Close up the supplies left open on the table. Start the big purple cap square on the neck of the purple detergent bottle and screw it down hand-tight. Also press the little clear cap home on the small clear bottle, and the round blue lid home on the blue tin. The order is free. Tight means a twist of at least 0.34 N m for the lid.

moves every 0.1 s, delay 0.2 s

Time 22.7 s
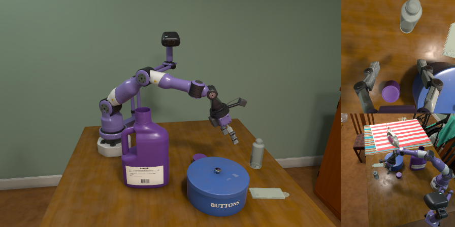C523 R555615455538592511530499405070

R458520501491485519500
R464520500491487517500
R475516500494491512500
R485511500497495507500
R493506500498498503500
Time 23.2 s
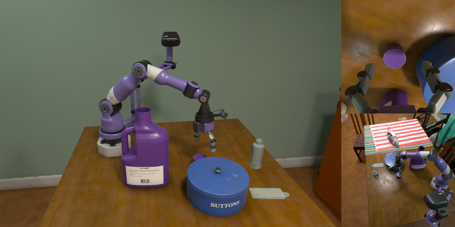C523 R532626455504600502555500416081

hold
hold
R500510500
R500520500
R500524500
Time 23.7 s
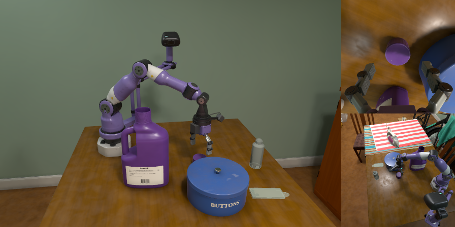C523 R530628455500600500557500418081

R500524500
R500521500
R500516500
R499508500
R500502500
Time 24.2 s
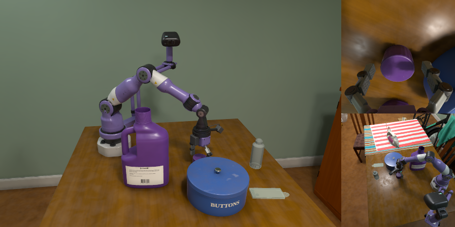C523 R530641455500600500557500418081

hold
R500500500500500500470
hold
hold
hold
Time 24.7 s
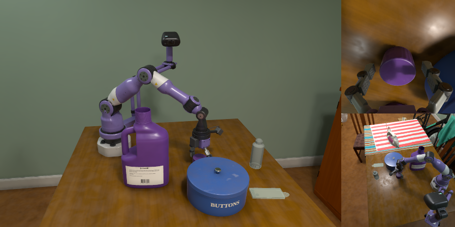C523 R530642455500600500557500418081

hold
hold
hold
hold
R500500500500500500490
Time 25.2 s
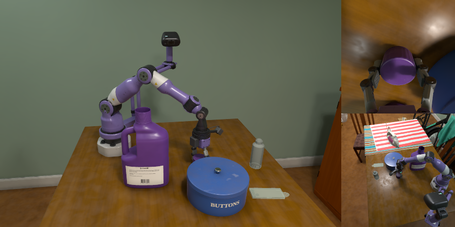C523 R530642455500600500557500418056

hold
hold
hold
hold
hold
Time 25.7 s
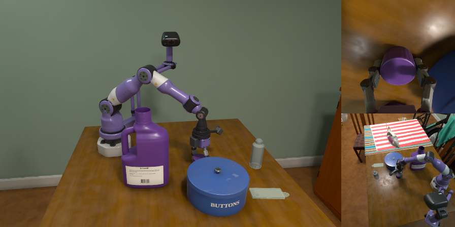C523 R530642455500600500557500418056

R500496500
R500490500
R500479500501497499500
R499468500503494497500
R497457499503490497500
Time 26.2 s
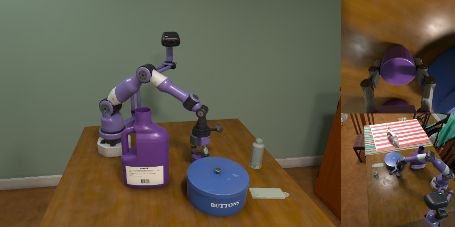C523 R530639455500600500558500418056

R495450498502487498500
R493448497501485500500
R491448496500485501500
R488448495499487501500
R486451493498488502500
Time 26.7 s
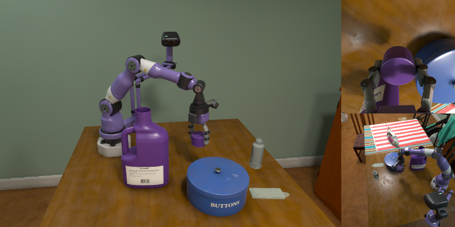C523 R527613454504600504575500433056

R487464494498491502500
R489478495498494502500
R490483494498496502500
R492482496499496501500
R493482498500496501500
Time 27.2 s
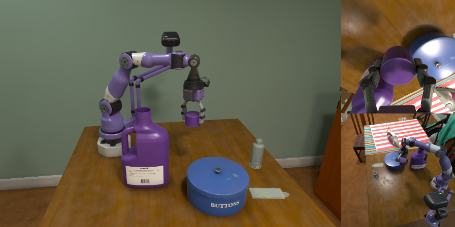C523 R520591450500600500585500448056

R487475494499495501500
R477464489497494502500
R469461485496494502500
R464464484495495503500
R460470482495497503500
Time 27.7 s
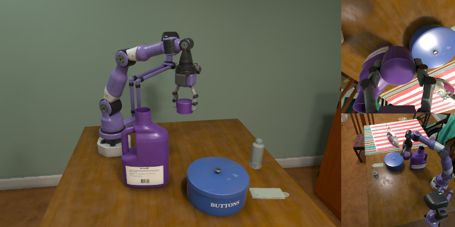C523 R511577446499600497590500456056

R456476480495499503500
R455486479495501503500
R456496480495502503500
R464503484496503503500
R477507490497503502500
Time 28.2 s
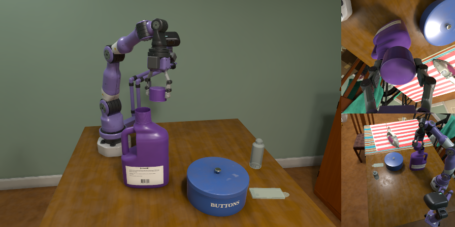C523 R488565436495599488591499459056

R488507495
hold
hold
R500501500
R500504500
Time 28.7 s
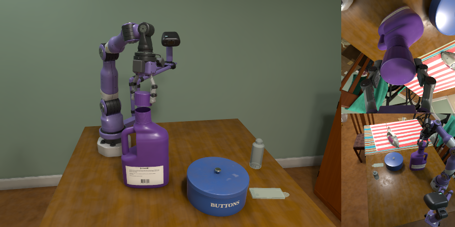C523 R479567432493599485590500456056

R499508501
R499508500
R500506499
R499504499
R499501498501501500500
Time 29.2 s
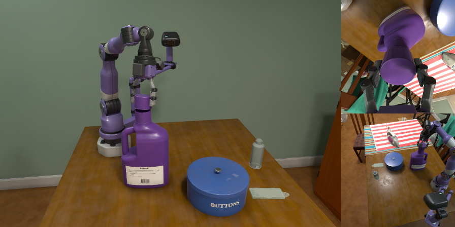C523 R479570432493599485590500456056

R499501497504501498500
R499503497508500496500
R499503498509500495500
R499502499508500496500
R499502499505499498500
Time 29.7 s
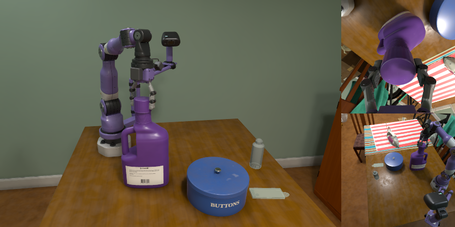C523 R478572431497600494589500455056

R500503500
hold
hold
hold
R500504500
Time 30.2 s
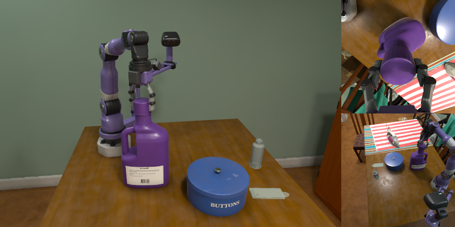C523 R478573431500600500590500456056

R500508500
R500509500
R500509500
R500509500
R500508500
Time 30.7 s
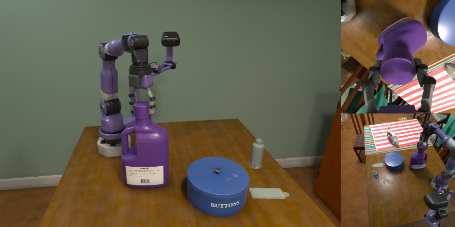C523 R478576431500600500590500456056

R500507500
R500505500500501500500
R500502500500506500500
R500502500500512500500
R500502500500518500500
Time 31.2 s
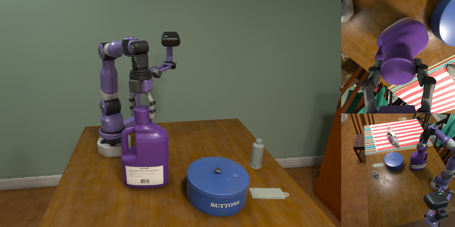C523 R478579431500600500589500454056

R500502500501524500500
R500502500501530500500
R500502500500534500500
R500502500500538500500
R500502500500540500500
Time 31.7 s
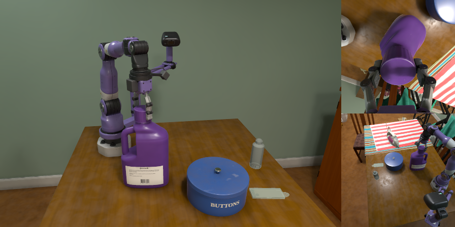C523 R478580431500600500561500421056

R500502500500541500500
R500502500500541500500
R500502500500541500500
R500502500500541500500
R501502500500541500500
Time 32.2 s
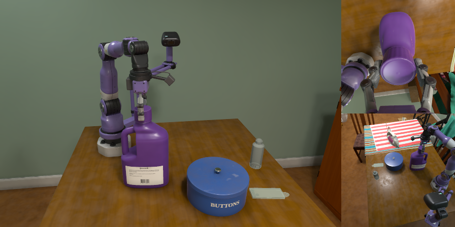C523 R478580431500600500482500402056

R501502499500541500500
R500502499500541500500
R500502500500541500500
R501502500500541500500
R500502499500541500500
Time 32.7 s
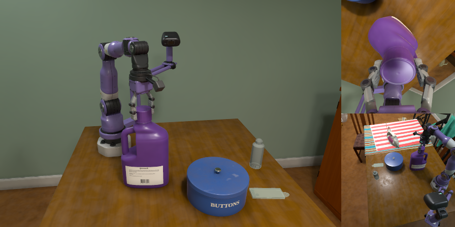C523 R478580431500600500418500442056

R500502499500541500500
R500502500500541500500
R500502500500541500500
R499502500500541500500
R499502500500541500500
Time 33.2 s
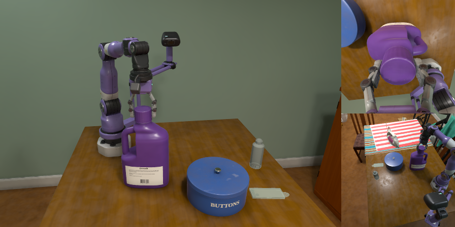C523 R478580431500600500400500508056

R500502500500541500500
R500502500501541500500
R500502501500541500500
R499503501500541500500
R499504500500541500500
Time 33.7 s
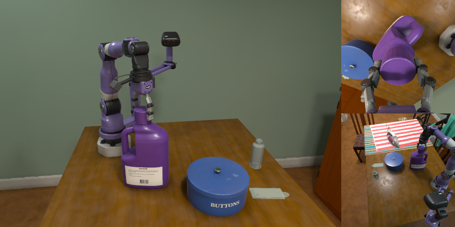C523 R478580430500600500435500576056

R500505501500538500500
R500506501500534500500
R499506501500527501500
R499506501500520501500
R499506501500516501500
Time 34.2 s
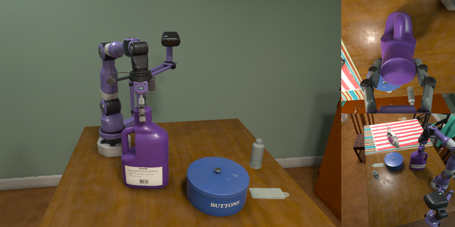C523 R478580430501600500498500600056

R499507501501514501500
R500507501501514501500
R501507501500514500500
R501507500501514500500
R501507500501514501500
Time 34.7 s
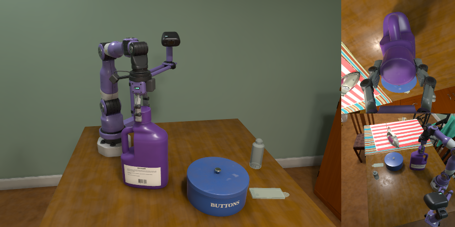C523 R478580430501600499527500596056

R501507500501510501500
hold
hold
R501504500
R500501500500501501526
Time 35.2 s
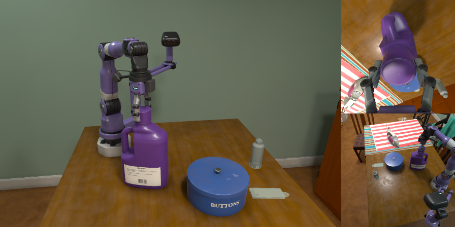C523 R478580431501600500540500592056

hold
R500501500
hold
hold
hold
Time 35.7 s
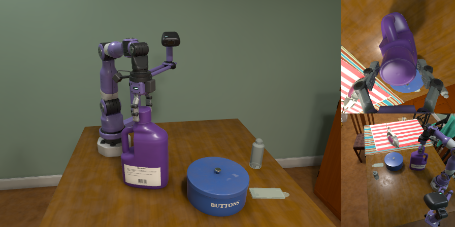C523 R478581431500600500541500591077

R500499500
R500492500
R500484500
R500476500
R500471500
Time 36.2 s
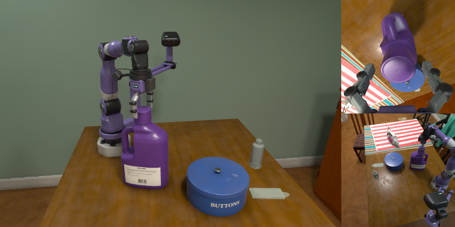C523 R478578431500600500541500591082

R500475500
R500483500
R501491500
hold
hold
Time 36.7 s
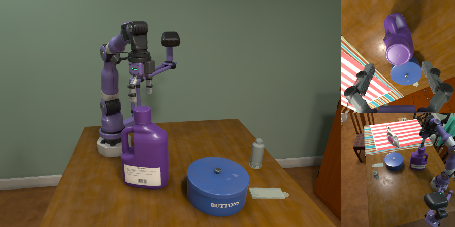C523 R478566431500600500541500591082

hold
hold
hold
hold
hold
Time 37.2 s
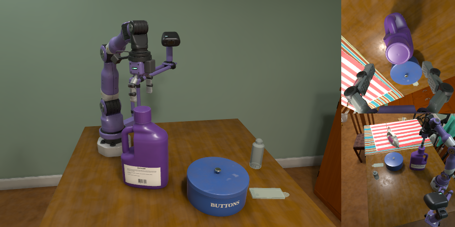C523 R478566431500600500541500591082

hold
hold
hold
hold
hold
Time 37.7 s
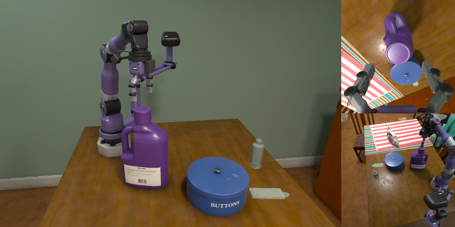C523 R478566431500600500541500591082

hold
hold
hold
hold
hold
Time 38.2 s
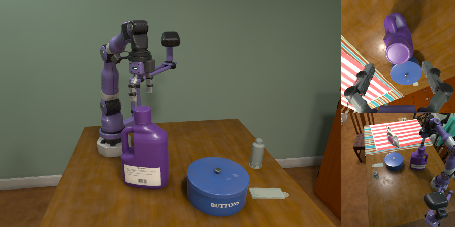C523 R478566431500600500541500591082

done
